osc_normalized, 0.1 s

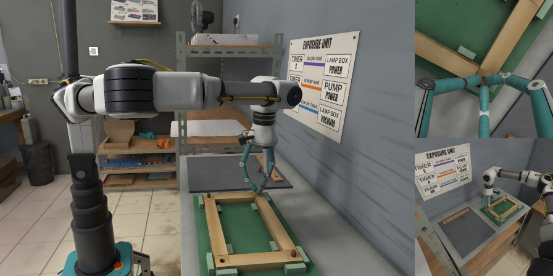R 560 -430 929, 0 0 -100, 16 99 0, 6, tips 0 -10 199, 8 4 199, -7 5 199. Base. Camera 229 -1053 1307, 25 92 -30, 96 -26 1

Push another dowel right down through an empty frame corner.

[-0.001, 0.001, -0.012, 0.000, 0.000, 0.000, 1.00, 0.000, 0.000, 0.000, 0.000, 0.000, 0.000, 0.000, 0.000, 0.000, 0.000, 0.000, 0.000]
